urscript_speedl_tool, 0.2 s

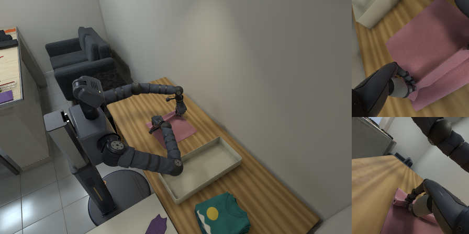R -169 1059 1012, -22 90 38, -45 -44 78, 0, tips 16 36 124, 22 51 126, 8 50 126, -13 48 121, -28 49 109. L 8 1060 1135, -27 89 36, -53 -45 72, 0, tips 16 -38 125, 22 -52 126, 8 -51 126, -13 -47 122, -28 -49 109. Base. Camera 1896, 0 69 72, 100 0 0

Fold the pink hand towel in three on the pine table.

speedl(in_tool([0.001, -0.007, 0.008, -0.02, 0.01, 0.00]), a=5) # right
rq_move(255) # right
set_thumb([0.000, 0.000, 0.000]) # right
set_index([0.000, 0.000, 0.000]) # right
set_middle([0.000, 0.000, 0.000]) # right
set_ring([0.000, 0.000, 0.000]) # right
set_little([0.000, 0.000, 0.000]) # right
speedl(in_tool([0.001, -0.006, 0.006, -0.02, 0.01, 0.00]), a=5) # left
rq_move(255) # left
set_thumb([0.000, 0.000, 0.000]) # left
set_index([0.000, 0.000, 0.000]) # left
set_middle([0.000, 0.000, 0.000]) # left
set_ring([0.000, 0.000, 0.000]) # left
set_little([0.000, 0.000, 0.000]) # left
set_base([0.000, 0.000, 0.00])
